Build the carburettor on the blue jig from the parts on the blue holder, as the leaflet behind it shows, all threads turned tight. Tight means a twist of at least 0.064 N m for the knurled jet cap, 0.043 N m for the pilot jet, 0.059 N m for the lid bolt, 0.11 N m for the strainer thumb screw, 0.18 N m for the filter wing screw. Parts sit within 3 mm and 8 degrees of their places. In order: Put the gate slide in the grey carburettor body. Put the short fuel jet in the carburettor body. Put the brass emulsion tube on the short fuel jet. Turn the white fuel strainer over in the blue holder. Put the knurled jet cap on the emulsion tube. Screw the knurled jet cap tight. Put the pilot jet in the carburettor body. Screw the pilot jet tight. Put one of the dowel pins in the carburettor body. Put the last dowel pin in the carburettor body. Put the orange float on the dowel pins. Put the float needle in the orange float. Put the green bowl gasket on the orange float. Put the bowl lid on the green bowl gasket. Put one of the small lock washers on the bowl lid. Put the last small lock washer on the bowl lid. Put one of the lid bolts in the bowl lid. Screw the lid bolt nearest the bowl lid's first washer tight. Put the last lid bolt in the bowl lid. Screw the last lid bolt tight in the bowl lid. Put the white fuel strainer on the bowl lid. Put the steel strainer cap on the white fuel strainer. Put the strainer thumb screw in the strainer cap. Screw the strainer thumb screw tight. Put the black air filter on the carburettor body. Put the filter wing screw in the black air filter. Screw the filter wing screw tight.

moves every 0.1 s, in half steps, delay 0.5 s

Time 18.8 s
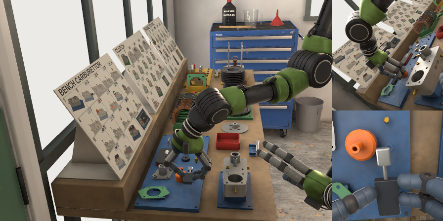C522 R510640476500600500599500483022t500480629i512519630m488519630e605575510 L560610435444494583551576540126t500575645i512426647m488426647e654579426

R604508572
R608528548504500501500
R607544525
R590548501
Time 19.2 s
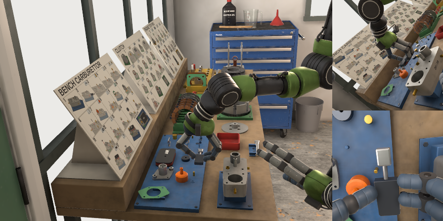C522 R521635493499600503599501483022t500480629i512519630m488519630e619580519 L560610435444494583551576540126t500575645i512426647m488426647e654579426

R565544487
R538530487
hold
hold
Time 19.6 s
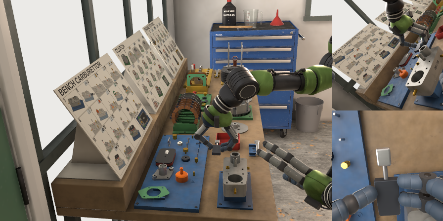C522 R536636505499600505598502483022t500480629i512519630m488519630e636581525 L560610435444494583551576540126t500575645i512426647m488426647e654579426

hold
hold
hold
R502498499
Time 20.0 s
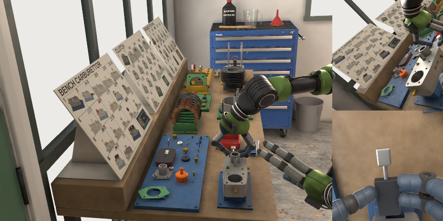C522 R548643505499600506598502483022t500480629i512519630m488519630e646580529 L560610435444494583551576540126t500575645i512426647m488426647e654579425

hold
R501498498
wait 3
R500506494
R498512486
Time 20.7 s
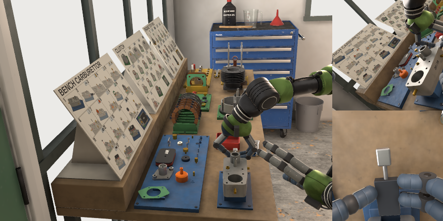C522 R548644504499600506598502483022t500480629i512519630m488519630e646580529 L560610435444494583551576540126t500575645i512426647m488426647e654579425

R497512484
R497510484
R498504486
R501502487
R501500487
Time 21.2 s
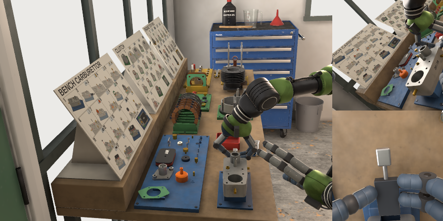C522 R548644504499600506598502483022t500480629i512519630m488519630e646580529 L560610435444494583551576540126t500575645i512426647m488426647e654579425

R501500487498500501500
hold
hold
hold
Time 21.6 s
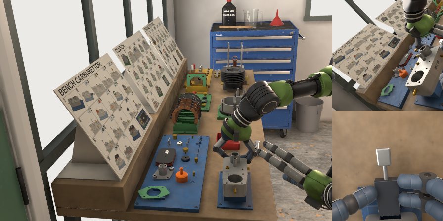C522 R548646501499600506598502483022t500480629i512519630m488519630e644581529 L560610435444494583551576540126t500575645i512426647m488426647e654579425

hold
R501498496496500501500
R500500492492500502500
R500500492
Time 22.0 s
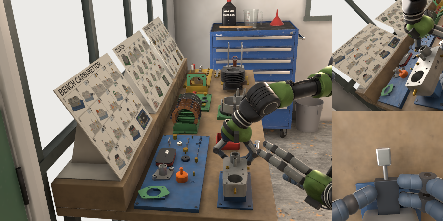C522 R547646499499600506598502483022t500480629i512519630m488519630e644581528 L560610435444494583551576540126t500575645i512426647m488426647e654579425

Rt500503500m500497499
Rt500501500i500499500m500499500
Rt500499500i500501500m500501500
Rt500498499i500503500m500502500
Rt500497499i500504500m500504500
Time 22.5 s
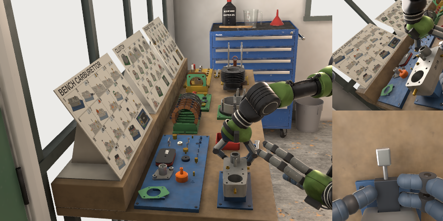C522 R547646498498600503598502483022t500480629i512519630m488519630e644581529 L560610435444494583551576540126t500575645i512426647m488426647e654579425

Rt500496500i500505500m500505500
Rm500505500
Ri500503500
R501498504t500498500
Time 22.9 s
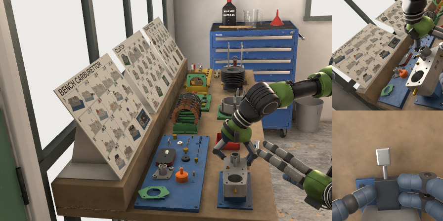C522 R547646498498600502598502482024t500479630i512520631m488519631e644581529 L560610435444494583551576540126t500575645i512426647m488426647e654579425

R505496517
R508496535t500499500
R514496563498500499500
R516498583497500497500
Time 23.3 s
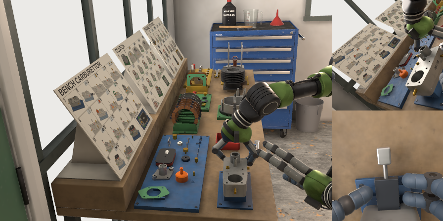C522 R547646498498600502598502482032t500475629i512524631m488524631e644581529 L560610435444494583551576540126t500575645i512426647m488426647e654579425

R509498587497500497500
R500500579
R485500556
R474500532
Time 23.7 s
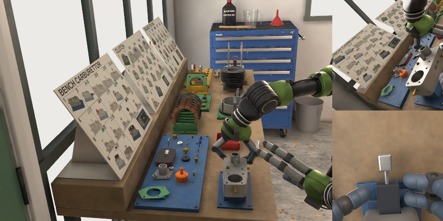C522 R548646501498600502598502482035t500473629i512525631m488525631e645581529 L560610435444494583551576540126t500575645i512426647m488426647e654579425

R470498504
R477498484
R485500469
R489500463
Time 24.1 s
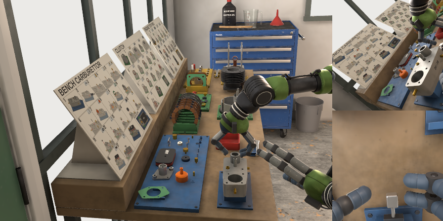C522 R549646513500600500598500482035t500473629i512525631m488525631e650580528 L560610435444494583551576540126t500575645i512426647m488426647e654579425

R495502460
R495504460
R495504462
R495502468
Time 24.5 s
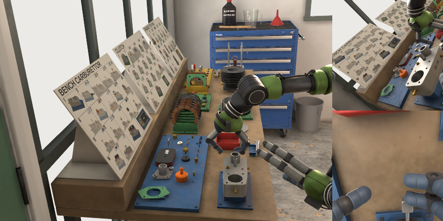C522 R544646515500600500598500483035t500473629i512525631m488525631e647580527 L560610435444494583551576540126t500575645i512426647m488426647e654579425

R497502476
R499500484
hold
hold
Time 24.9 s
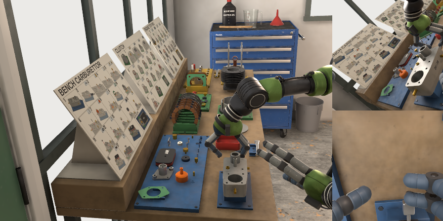C522 R543647509500600501598500482035t500473629i512525631m488525630e644581527 L560610435444494583551576540126t500575645i512426647m488426647e654579425

hold
hold
R502492508
R504482513
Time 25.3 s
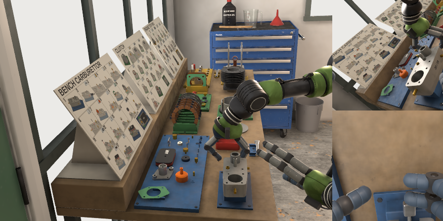C522 R542647505500600501598500482035t500473629i512525631m488525630e642581527 L560610435444494583551576540126t500575645i512426647m488426647e654579425

R501468518
R499454519
R494434523
R491418527
R489406532
R487402533
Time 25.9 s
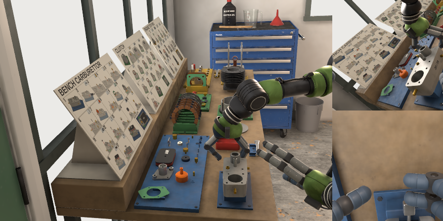C522 R542646506500600500598500482035t500473629i512525631m488525630e642581527 L560610435444494583551576540126t500575645i512426647m488426647e654579425

R488416531
R490434524
R494460516
hold
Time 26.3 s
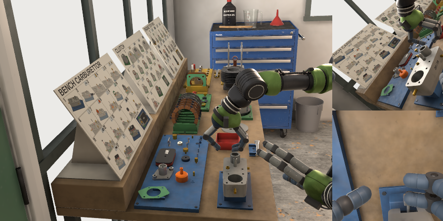C522 R541637509500600500598500482035t500473629i512525631m488525630e643581526 L560610435444494583551576540126t500575645i512426647m488426647e654579425

hold
hold
hold
Rt500500501
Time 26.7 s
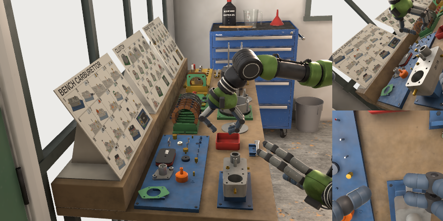C522 R539624513500600500598500482035t500473629i512525631m488525630e641581526 L560610435444494583551576540126t500575645i512426647m488426647e654579425

Rt500494507i500506506m500506506
Rt500479515i500521514m500521515
Rt500462516i500537516m500537516
Rt500461510i500541510m500541510
Rt500474503
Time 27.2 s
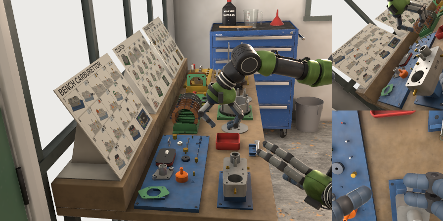C522 R539621514500600500598500482035t500473629i512525631m488525630e640581525 L560610435444494583551576540126t500575645i512426647m488426647e654579425

Rt500488499i500514499m500514499
Rt500494499
Rt500496499
Rt500502500i500497500m500496500
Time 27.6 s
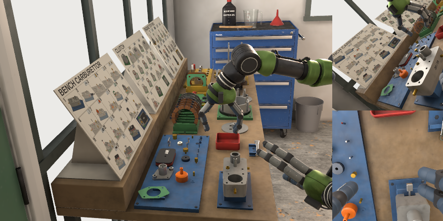C522 R539622514500600500598500482089t500447646i512552647m488552647e640581525 L560610435444494583551576540126t500575645i512426647m488426647e654579425

R498498507t500512500i500489500m500488500
R496500514500502500500i500489500
R490502524500506500500t500510499i500490499m500490499
R486506531500510500500t500510499i500490499m500490499
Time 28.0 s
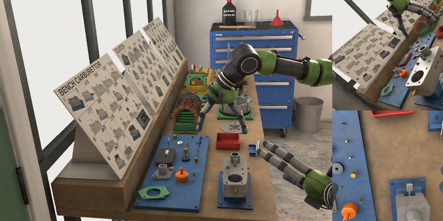C522 R539622514500600500598500482126t500427646i512573647m488573647e640581525 L560610435444494583551576540126t500575645i512426647m488426647e654579425

R483508534500514500500t500511500i500489500m500489500
R483510536500516500500t500512500i500488500m500488500
R485510534500516500500t500512500i500488500m500487500
R487510533500516500500t500512500i500489500m500488500
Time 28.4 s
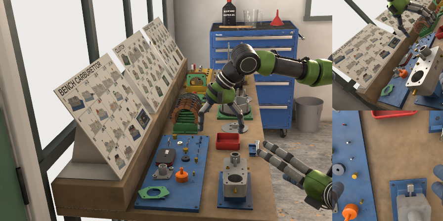C522 R538622515500600500598500482108t500437646i512563647m488562647e640581525 L560610435444494583551576540126t500575645i512426647m488426647e654579425

R488510531500516500500t500512500i500488500m500488500
R488510531500516500500t500512500i500488500m500488500
R486510531500516500500t500512500i500488500m500488500
R487510529500516500500t500512500i500488500m500488500
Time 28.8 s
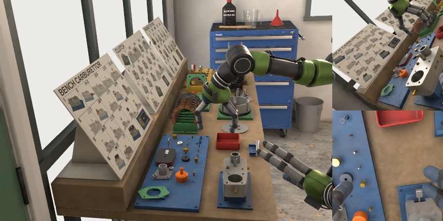C522 R535623521500600500597500475083t500449646i512550647m488549647e637581525 L560610435444494583551576540126t500575645i512426647m488426647e654579425

R487510529501516502500t500512500i500488500m500488500
R487510529501516502500t500512500i500488500m500488500
R487510529501516502500t500512500i500488500m500488500
R487510529502516499500t500503499i500498499m500498499
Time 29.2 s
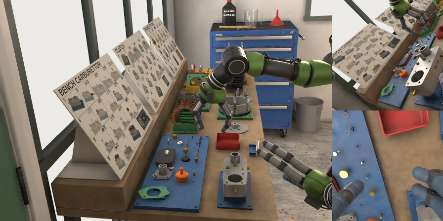C522 R533625525500600500594500467055t500463646i512537647m488535647e635581524 L560610435444494583551576540126t500575645i512426647m488426647e654579425

R487512529502516499500t500506498i500495499m500495499
R487512529500516500500t500501500i500499500m500499500
R487512529500516500500t500505500i500496500m500496500
R487510529500516500500t500506499i500495499m500495499
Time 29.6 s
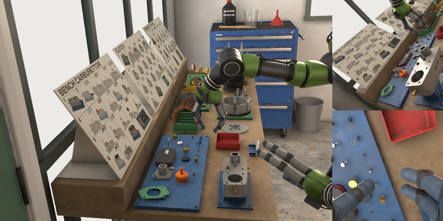C522 R531627530500600500591500459028t500478646i512523647m488522647e633581524 L560610435444494583551576540126t500575645i512426647m488426647e654579425

R488510531500516500500t500501500i500497500m500498500
R488512531500516500500t500501500m500499500
R486512531501516502500t500497501m500501501
R486512529501516502500
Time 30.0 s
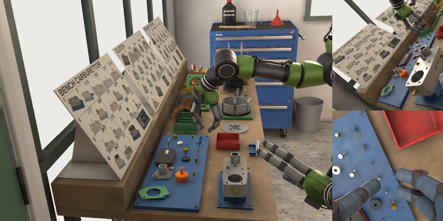C522 R528629534500600500587500451018t500483645i512518646m488517646e630581525 L560610435444494583551576540126t500575645i512426647m488426647e654579425

R486512529500516500500
R486514531500518500500
R487514533500518500500
R485514534500516500500
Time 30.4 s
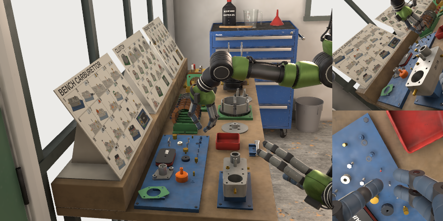C522 R526631539501600500583499444012t500486645i512515646m488514646e627581525 L560610435444494583551576540126t500575645i512426647m488426647e654579426

R485516534500516500500
R485516534502516499500
R483516536502516499500
R483518536501514502500
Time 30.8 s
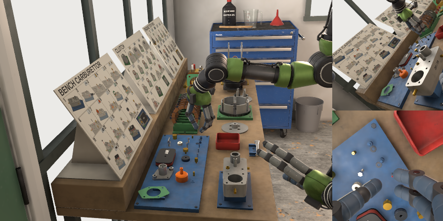C522 R523633544500600500577500436014t500484645i512515646m488515647e623581525 L560610435444494583551576540126t500575645i512426647m488426647e654579425

R483518536501510502500
R483520536501508502500
R488518531
R490516522
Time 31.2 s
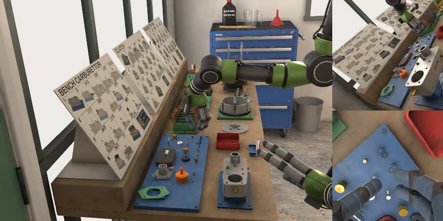C522 R521635549500600500571499430014t500484645i512515646m488515647e619580526 L560610435444494583551576540126t500575645i512426647m488426647e654579426

hold
hold
hold
hold
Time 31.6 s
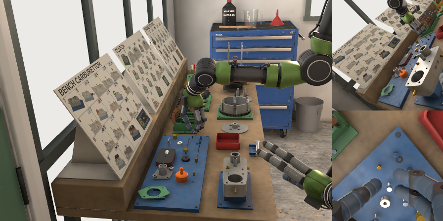C522 R518639555500600500567500426014t500484645i512515646m488515647e615579528 L560610435444494583551576540126t500575645i512426647m488426647e654579426

R502512501
R502524501
R502532501
R502532499
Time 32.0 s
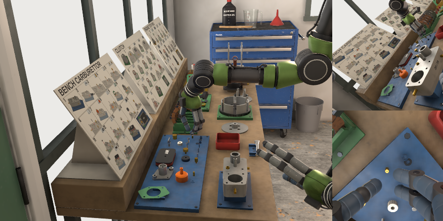C522 R517640557500600500567500425014t500484645i512515646m488515647e613579528 L560610435444494583551576540126t500575645i512426647m488426647e654579426

R502524499
R502518499
hold
R502504499
hold
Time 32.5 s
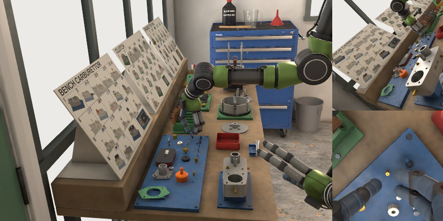C522 R517643557500600500566500425014t500484645i512515646m488515647e613579528 L560610435444494583551576540126t500575645i512426647m488426647e654579426

hold
R502502499
hold
hold
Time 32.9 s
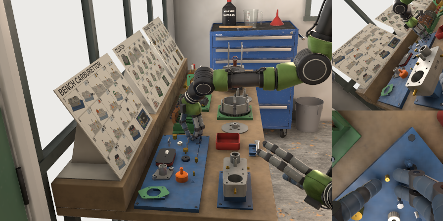C522 R517647557500600500567500425014t500484645i512515646m488515647e613579528 L560610435444494583551576540126t500575645i512426647m488426647e654579426

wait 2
Rt500503500i500496500m500496500
Rt500504500m500495500
Rt500504500i500495500
Rt500504500i500495500m500495500
Rt500504500i500495500m500495500
Rt500504500i500495500m500495500
Rt500504500i500495500m500495500
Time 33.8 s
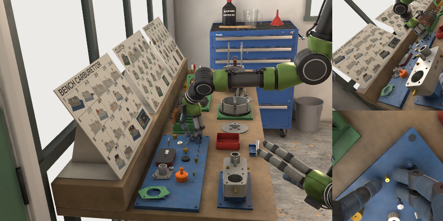C522 R517647557500600500567500425012t500485645i512514646m488514647e613578529 L560610435444494583551576540126t500575645i512426647m488426647e654579426

Rt500501500i500499500m500499500
Rt500502499i500498499m500499499
hold
R502500499t500504499i500496499m500498499
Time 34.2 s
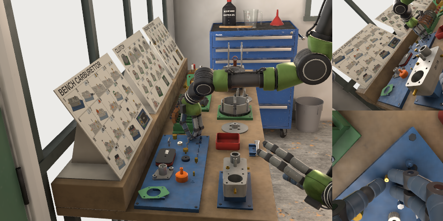C522 R517647557500600500567500425002t500490645i512508647m488508647e613578528 L560610435444494583551576540126t500575645i512426647m488426647e654579426

R502496499
R502488499
R502478499
R502470499
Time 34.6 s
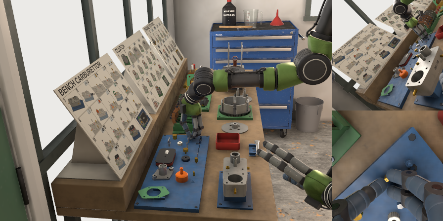C522 R517647557500600500567500425000t500491645i512507647m488505646e613578528 L560610435444494583551576540126t500575645i512426647m488426647e654579426

R502474499
hold
hold
hold
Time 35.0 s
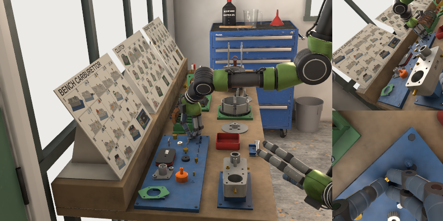C522 R517646557500600500567500425000t500492645i512508647m488504646e613579528 L560610435444494583551576540126t500575645i512426647m488426647e654579426

hold
R504482486
R507464467
R510452433499500498500
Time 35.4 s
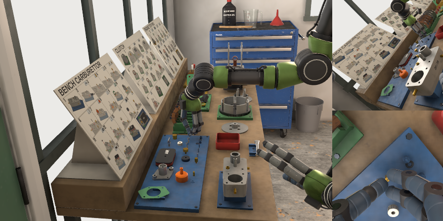C522 R517643557500600500567500425000t500492645i512508647m488504646e613579528 L560610435444494583551576540126t500575645i512426647m488426647e654579426

R513450401
R517454379
R518460368499500498500
R521466363499500496500
R522472360
